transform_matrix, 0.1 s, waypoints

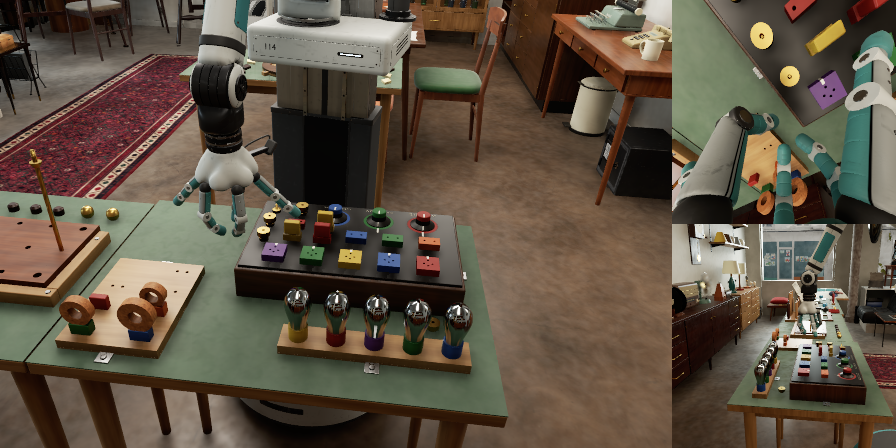R 544 26 133, -2 0 -100, 99 17 -2, 31, tips 0 -23 146, 110 -36 132, 13 19 147, -14 19 147, -112 -36 129. Base. Camera 1265 424 633, -82 -23 -53, -29 96 3
matrix: -0.169 0.985 -0.019 0.544 0.986 0.169 -0.001 0.026 0.003 -0.019 -1.000 0.133; gripper: 0.031; thumb: 0.000 -0.023 0.146; index: 0.110 -0.036 0.132; middle: 0.013 0.019 0.147; ring: -0.014 0.019 0.147; little: -0.112 -0.036 0.129
base: 0.000 0.000 0.000

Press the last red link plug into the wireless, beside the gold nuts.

matrix: -0.168 0.986 -0.017 0.602 0.986 0.168 -0.009 -0.036 -0.006 -0.018 -1.000 0.122; gripper: 0.030; thumb: 0.000 -0.024 0.146; index: 0.113 -0.036 0.129; middle: 0.013 0.019 0.146; ring: -0.013 0.019 0.147; little: -0.112 -0.036 0.130
